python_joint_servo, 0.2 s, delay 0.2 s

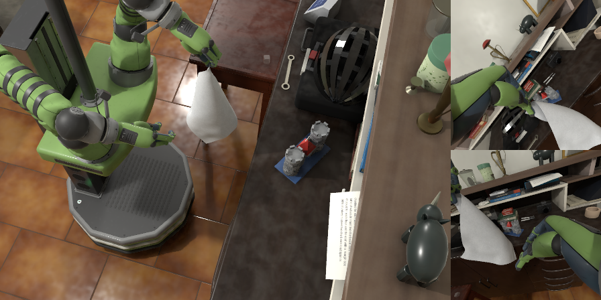R joints 30 -35 9 119 37 52 -9, 398 -285 1404, 27 66 -70, 95 -32 6, 13, tips 16 21 147, 15 64 144, 6 34 81. L joints -58 36 16 42 -64 90 30, 493 -152 1557, 32 19 -93, -92 32 -25, 0, tips 16 -28 147, 15 -43 145, 7 -37 68. Torso joints 527. Camera 739 -908 2548, -13 47 -88, 96 28 1
right.servo_j([0.527, -0.617, 0.162, 2.084, 0.651, 0.909, -0.152])
right.gripper.move(0.013)
right.move_thumb(0.016, 0.021, 0.147)
right.move_index(0.015, 0.064, 0.144)
right.move_middle(0.006, 0.034, 0.081)
left.servo_j([-1.011, 0.635, 0.282, 0.728, -1.118, 1.566, 0.515])
left.gripper.move(0.000)
left.move_thumb(0.016, -0.028, 0.147)
left.move_index(0.015, -0.043, 0.145)
left.move_middle(0.007, -0.037, 0.068)
torso.move(0.527)

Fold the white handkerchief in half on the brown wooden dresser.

right.move_thumb(0.015, 0.018, 0.146)
left.servo_j([-1.011, 0.636, 0.282, 0.726, -1.118, 1.567, 0.514])
left.move_thumb(0.017, -0.061, 0.141)
left.move_index(0.021, -0.012, 0.125)
left.move_middle(0.006, -0.037, 0.067)
